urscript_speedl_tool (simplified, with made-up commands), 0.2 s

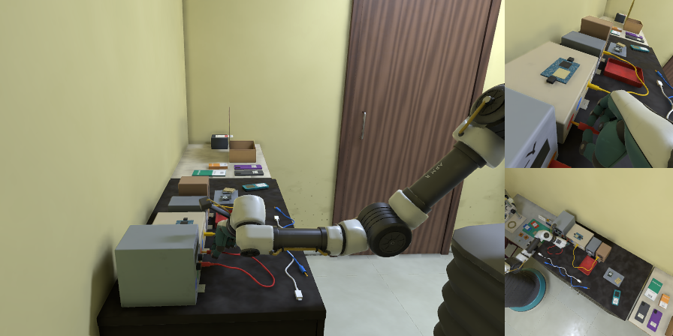R -102 503 820, -41 91 -2, -5 0 100, 0, tips 18 35 106, 19 55 108, 7 44 66, -10 42 58, -22 41 53. Base. Camera 538, 0 30 96, 100 -1 0

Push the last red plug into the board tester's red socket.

speedl(in_tool([0.011, -0.001, 0.004, 0.00, 0.00, 0.00]), a=5)
rq_move(255)
set_thumb([0.000, 0.000, 0.000])
set_index([0.000, 0.000, 0.000])
set_middle([0.000, 0.000, 0.000])
set_ring([0.000, 0.000, 0.000])
set_little([0.000, 0.000, 0.000])
set_base([0.000, 0.000, 0.00])
